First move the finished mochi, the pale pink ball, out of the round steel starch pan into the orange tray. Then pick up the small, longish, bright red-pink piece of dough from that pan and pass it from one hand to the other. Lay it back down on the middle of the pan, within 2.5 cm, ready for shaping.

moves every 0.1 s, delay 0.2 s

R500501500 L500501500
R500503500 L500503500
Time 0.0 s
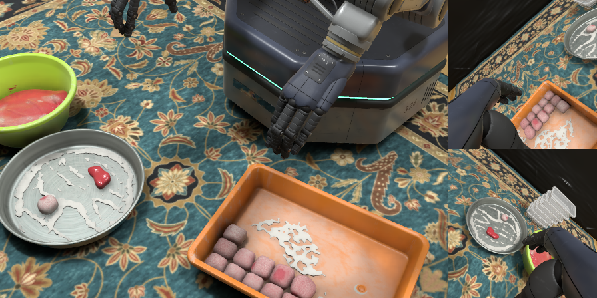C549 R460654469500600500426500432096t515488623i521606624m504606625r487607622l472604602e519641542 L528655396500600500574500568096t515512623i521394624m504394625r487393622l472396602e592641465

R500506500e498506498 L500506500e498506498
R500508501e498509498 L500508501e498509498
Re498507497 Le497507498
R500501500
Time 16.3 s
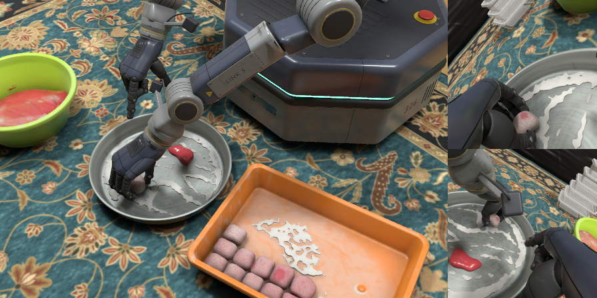C549 R457700458515598485430500429072t515487623i516606624m506544574r490540566l478539560e463622558 L452718417500600500593500537027t515475625i521433626m504433625r488439622l472437609e543633441

L515469494
L513480495
L507491497
hold
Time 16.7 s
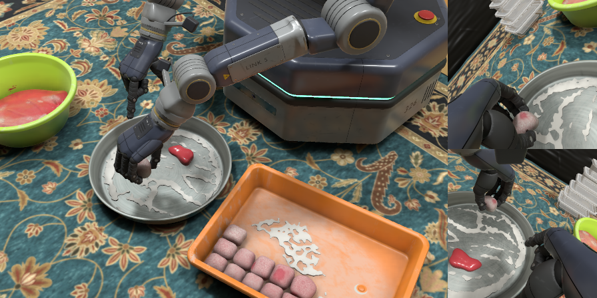C549 R457700458515598485430500429072t515488623i516606624m506544574r490540566l478539560e463622558 L458703414500600500593500537026t515475624i521433625m504434625r488440622l472438609e557639444

hold
Rt500501500i500499500 L502500499
Rt500509502i499491502 L511498496
Rt500512501i500487501 L523496491
Rt500515501i500484501 L535495487500499500500
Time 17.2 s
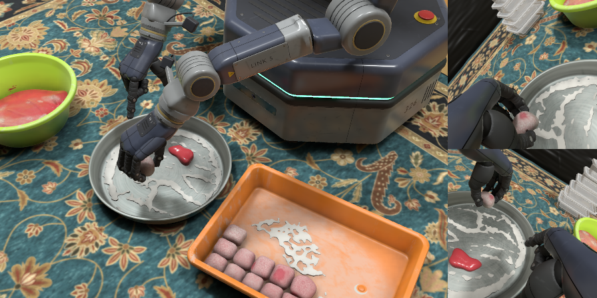C549 R457700458515598485430500429070t515489623i516604624m506544574r490540566l478539560e463622558 L459702414500600500593500537026t515475624i521433625m504434625r488440622l472438609e559640445

Rt500511500i500488500 L544494484500497500500
Rt500511500i500487500 L549495483500494500500
Rt500511500i500495500 L549496483500492500500
Rt500504500i500495500 L550499482500490499500
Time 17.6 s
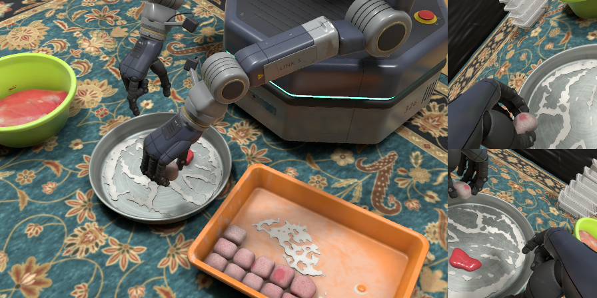C549 R457700458515598485430500429045t515505625i515586625m506544574r490540566l478539560e463622558 L476699408500600500592501540026t515475624i521434625m504434625r488440622l472438609e573644450

Rt500503500 L550501482500488499500
Rt500502500i500497500 L550501482500487500500
R501501499t500503500 L550501482500487500500
R506502493499498499500t500504500i500494500r500500499l501500499 L550503482500487500500
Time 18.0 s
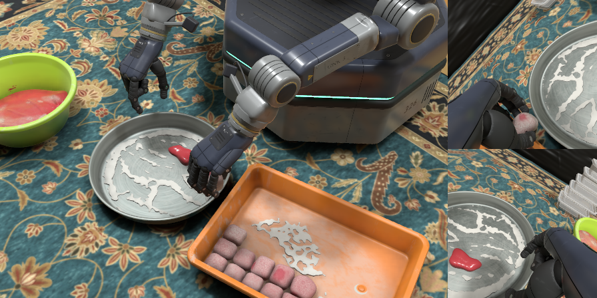C549 R457700458515598485430500429034t515513625i515579625m506544574r490540566l478539560e463622558 L498698400500600500584500554026t515474624i521434625m504434625r488440622l472438609e586644458

R511504487498496497500t500501500i499500500r500501500 L548507482500487500500
R517506480496495496500i500501500r500501500 L541520485500490499500
R522508474495494495500r500500501 L531533489500493499500
R523512473495494495500i500501500 L519542493500496500500
